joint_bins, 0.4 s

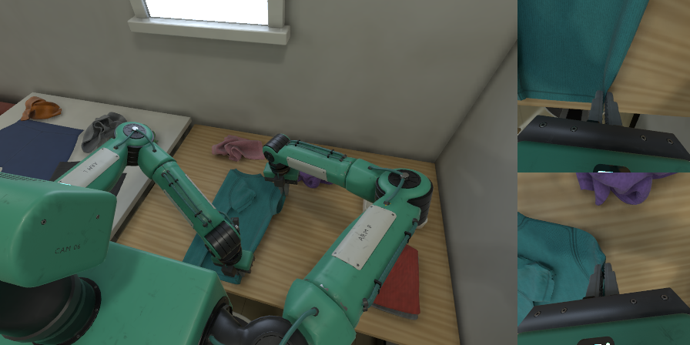R joints 86 30 -104 92 82 -80 64, 608 -153 79, 0 -12 -99, 0 -99 12, 5. L joints 81 3 -113 119 66 -68 121, 307 -85 38, 0 -12 -99, 0 -99 12, 5. Torso joints 625. Base. Camera 50 -264 871, 60 22 -77, 28 -96 -5

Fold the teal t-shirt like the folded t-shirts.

141 102 125 120 137 106 142 15 129 148 130 146 114 140 129 16 127 128 128 128
